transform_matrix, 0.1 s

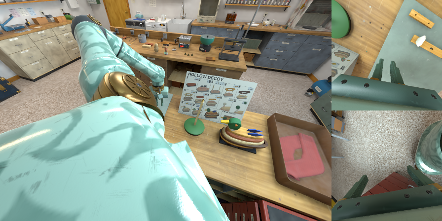R 16 -340 735, -37 -26 -89, 9 94 -31, 110. L 202 557 981, 1 0 -100, -91 41 -1, 20. Base. Head 69 48. Camera 61 74 1483, 24 62 -75, 93 -36 0
right matrix: -0.924 0.093 -0.371 0.016 0.200 0.945 -0.260 -0.340 0.326 -0.314 -0.891 0.735; gripper: 0.110
left matrix: -0.412 -0.911 0.008 0.202 -0.911 0.412 -0.003 0.557 0.000 -0.008 -1.000 0.981; gripper: 0.020
base: 0.000 0.000 0.000
head: 1.207 0.845

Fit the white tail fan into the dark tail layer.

right matrix: -0.924 0.093 -0.371 0.016 0.199 0.945 -0.260 -0.340 0.327 -0.314 -0.891 0.734
left matrix: -0.534 -0.845 0.003 0.138 -0.845 0.534 -0.013 0.548 0.009 -0.010 -1.000 0.972
